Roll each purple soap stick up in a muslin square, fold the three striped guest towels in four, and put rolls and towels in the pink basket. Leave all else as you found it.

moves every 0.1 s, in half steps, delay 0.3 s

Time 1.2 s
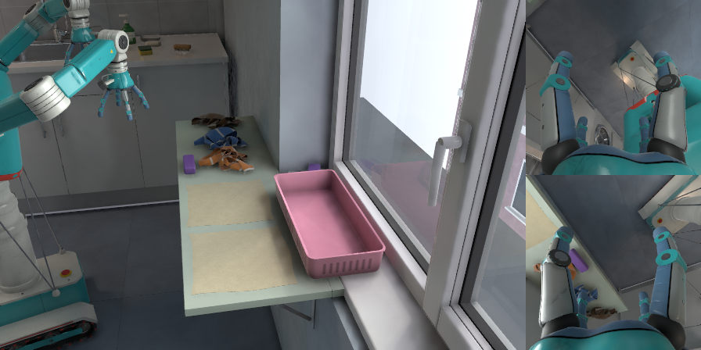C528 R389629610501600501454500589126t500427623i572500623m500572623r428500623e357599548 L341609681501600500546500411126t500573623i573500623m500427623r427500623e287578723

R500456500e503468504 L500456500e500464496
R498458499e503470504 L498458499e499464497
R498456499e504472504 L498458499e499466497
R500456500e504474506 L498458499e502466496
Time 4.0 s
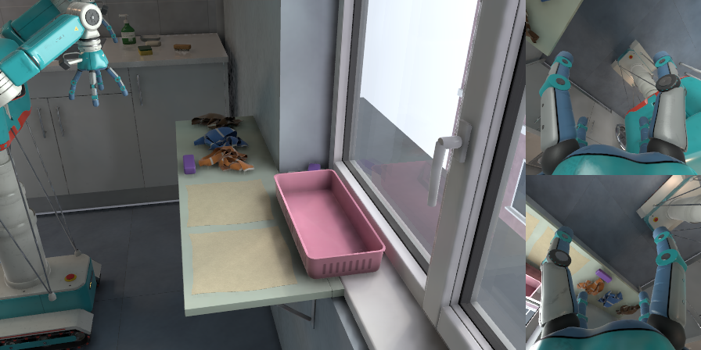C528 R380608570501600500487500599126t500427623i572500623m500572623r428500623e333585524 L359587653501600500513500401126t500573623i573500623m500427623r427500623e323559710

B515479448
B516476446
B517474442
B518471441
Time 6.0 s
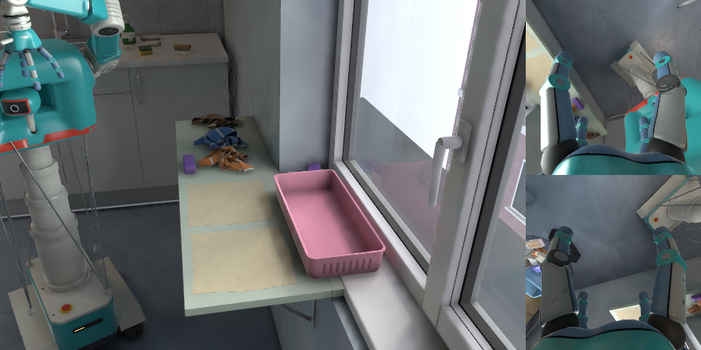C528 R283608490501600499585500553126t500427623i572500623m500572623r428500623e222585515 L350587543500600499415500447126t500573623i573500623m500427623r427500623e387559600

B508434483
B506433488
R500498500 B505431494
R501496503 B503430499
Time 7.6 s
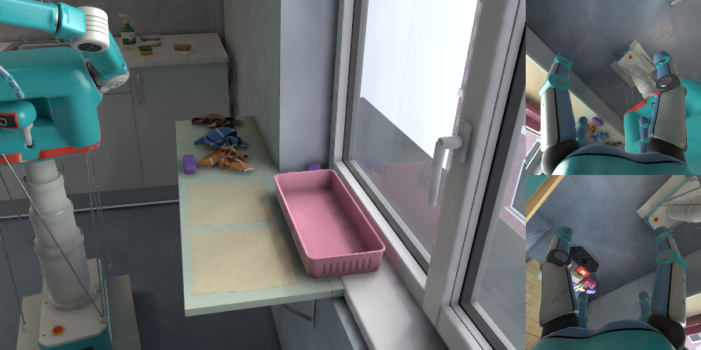C528 R267608467501600499594500533126t500427623i572500623m500572623r428500623e213585504 L344587505500600499406500466126t500573623i573500623m500427623r427500623e392559552

B562436524
B562437524
B560438525
B556439525
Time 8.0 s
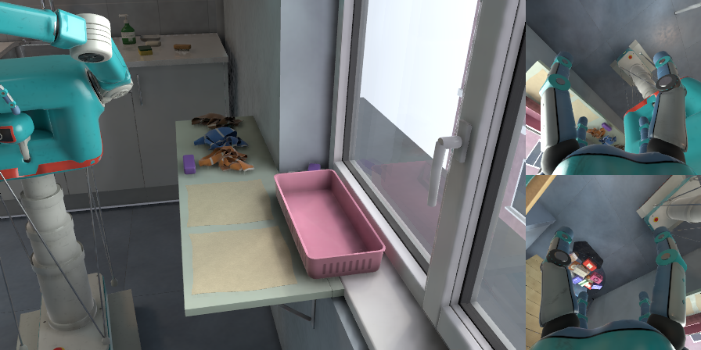C528 R276608440501600499594500533126t500427623i572500623m500572623r428500623e222585478 L353587478500600499406500467126t500573623i573500623m500427623r427500623e401559525

R500496504 B550440525
B544441525
B535442525
B525442525
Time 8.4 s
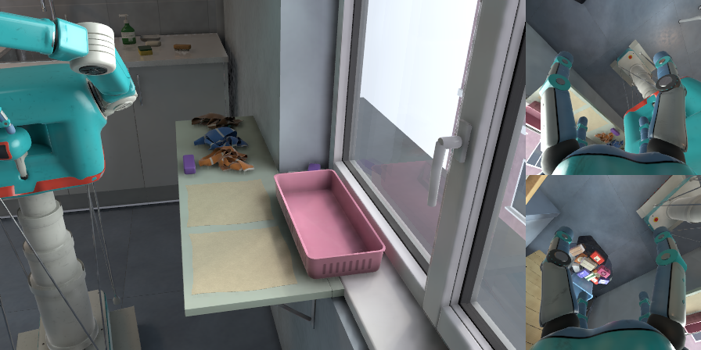C528 R285608415501600499594500533126t500427623i572500623m500572623r428500623e231585453 L362587453500600500406500467126t500573623i573500623m500427623r427500623e410559501

L498496508 B516442526
B506442526
B500442529
B498443530
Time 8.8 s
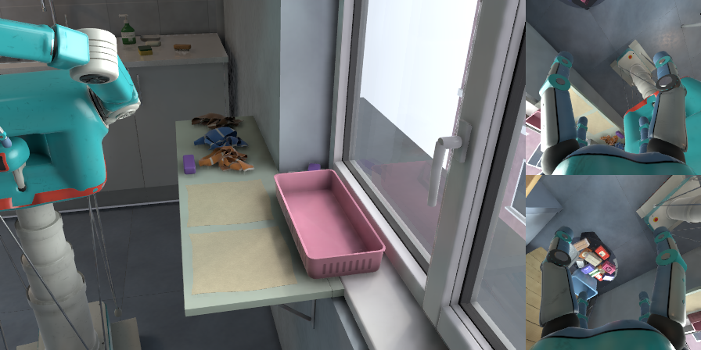C528 R289608403501600500594500533126t500427623i572500623m500572623r428500623e235585441 L366588441500600500406500467126t500573623i573500623m500427623r427500623e415559488

B499445524
B501446528
B503446546
R504498502 B505446562
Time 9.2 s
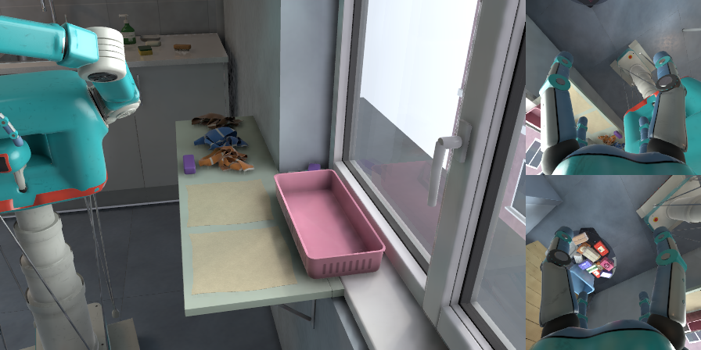C528 R296608400500600499593500537126t500427623i572500623m500572623r428500623e240585435 L371587441500600499407500462126t500573623i573500623m500427623r427500623e417559491

L505496503 B506448573
R503498499 B507450579
B508452585
R502496501500498500500 B509455590
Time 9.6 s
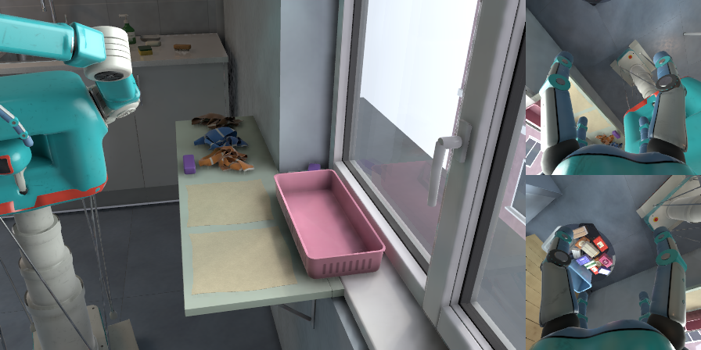C528 R309608393501600499589500545126t500427623i572500623m500572623r428500623e250585423 L380587441500600499411500454126t500573623i573500623m500427623r427500623e422559495

L501498503 B511458595
B513461599
B514464603
R502498501 B515467606
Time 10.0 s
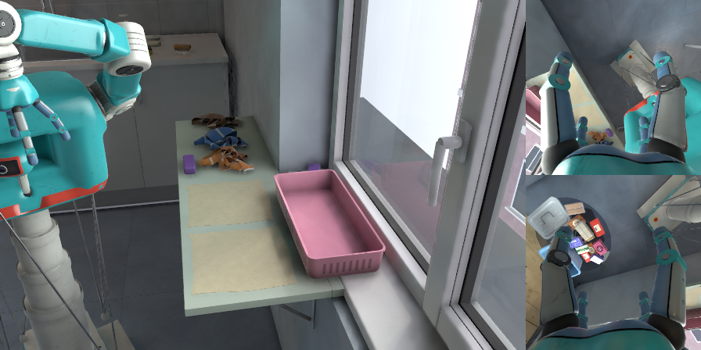C528 R337608386501600500579499561126t500427623i572500623m500572623r428500623e273585405 L397587446500600499421500439126t500573623i573500623m500427623r427500623e429559506

B516471608
L501498503 B516475609
B517478609
R499498502 B518482609
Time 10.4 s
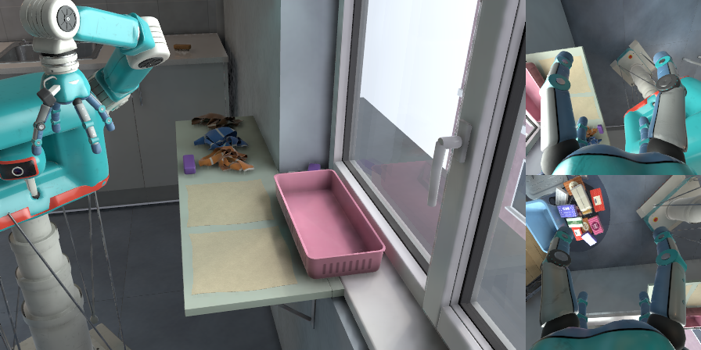C528 R373608384501600500562499578126t500427623i572500623m500572623r428500623e307585387 L418587456500600499437500422126t500573623i573500623m500427623r427500623e435559522

B520485609
B520488607
B520492605
B520495598
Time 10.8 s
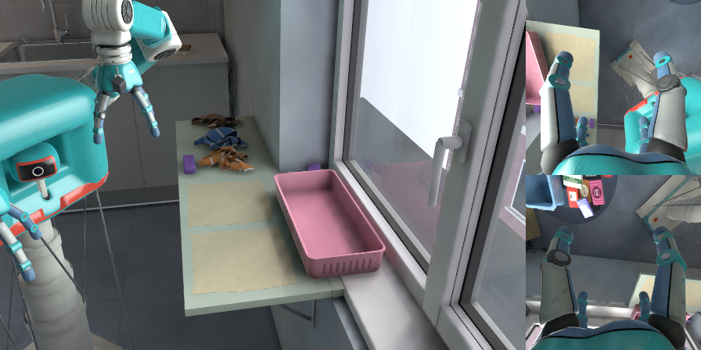C528 R411608390501600500541499591126t500427623i572500623m500572623r428500623e347585377 L437587472500600499458500409126t500573623i573500623m500427623r427500623e437559540

B520498589
B520501581
B519504573
B518506563
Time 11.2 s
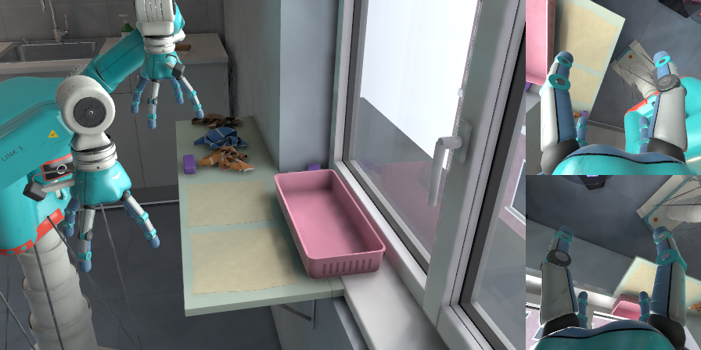C528 R448608407501600500517500599126t500427623i572500623m500572623r428500623e389585378 L452587492501600500483500401126t500573623i573500623m500427623r427500623e435559558

R496496500 B516509551
B514511538
B512513526
R498498499500502500500 L499498497 B509515517
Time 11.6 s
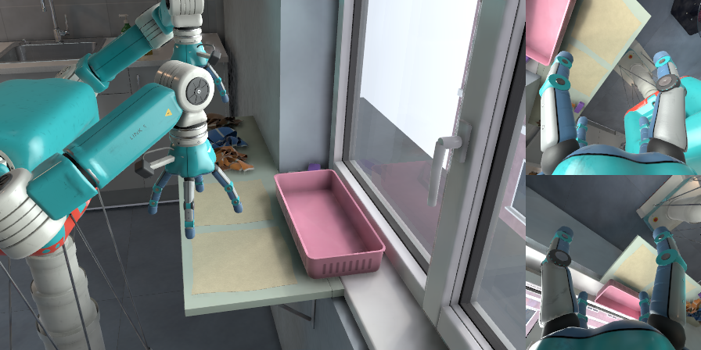C528 R476608428501600500495500600126t500427623i572500623m500572623r428500623e424585386 L462587512501600500505500400126t500573623i573500623m500427623r427500623e431559572

B507516510
R494496495 B505517507
B502518501
R496498500
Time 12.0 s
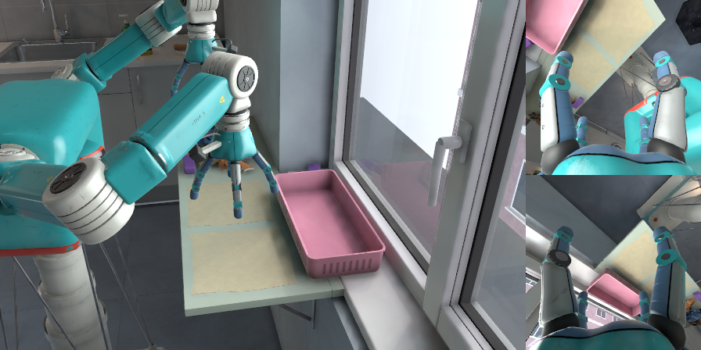C528 R488608438500600500486500599126t500427623i572500623m500572623r428500623e441585393 L467588521500600500514500401126t500573623i573500623m500427623r427500623e429560578

hold
hold
hold
hold
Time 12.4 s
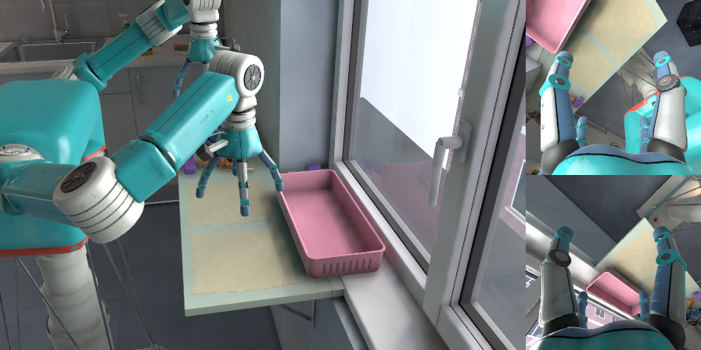C528 R489608438501600500486500599126t500427623i572500623m500572623r428500623e441585392 L467588521501600500514500401126t500573623i573500623m500427623r427500623e430559578

B500500500
B506500500
B518500502
B531500502
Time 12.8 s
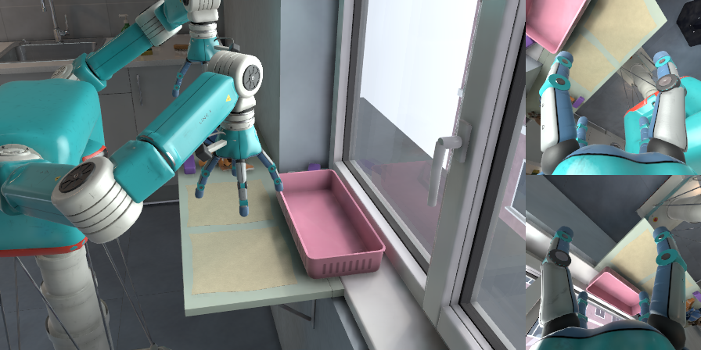C528 R489608438501600500487500599126t500427623i572500623m500572623r428500623e441585392 L467587521501600500514500401126t500573623i573500623m500427623r427500623e430559578

B543499497
B551499499
B553499500
B549499501
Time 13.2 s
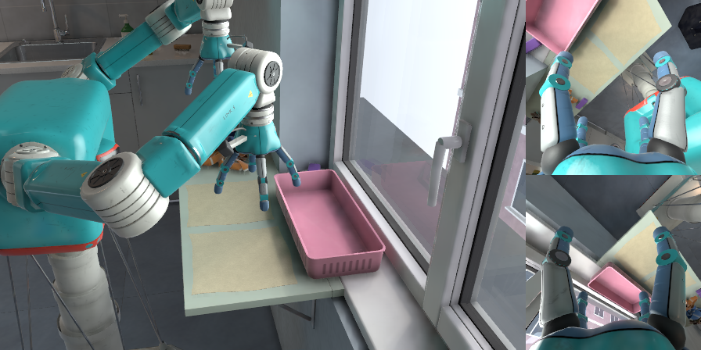C528 R503608443501600500485500599126t500427623i572500623m500572623r428500623e456585396 L480587525501600500516500401126t500573623i573500623m500427623r427500623e442559581

B542499501
B530499500
B515500499
hold
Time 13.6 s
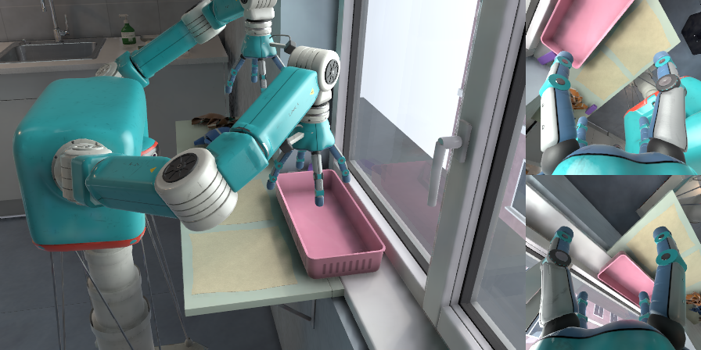C528 R525608447500600500484500599126t500427623i572500623m500572623r428500623e478585400 L501588529500600500517500401126t500573623i573500623m500427623r427500623e462559585

hold
hold
hold
hold
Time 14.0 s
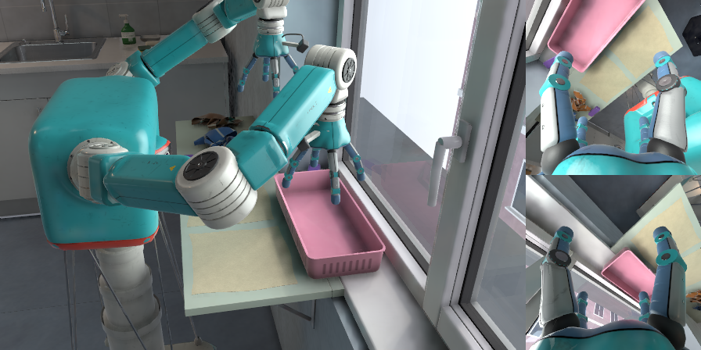C528 R528608447501600501484500599126t500427623i572500623m500572623r428500623e482585400 L504587530501600500517500401126t500573623i573500623m500427623r427500623e466559586

hold
hold
hold
L504512513500508500500t500497500i497500500m500503500r503500500e499500515
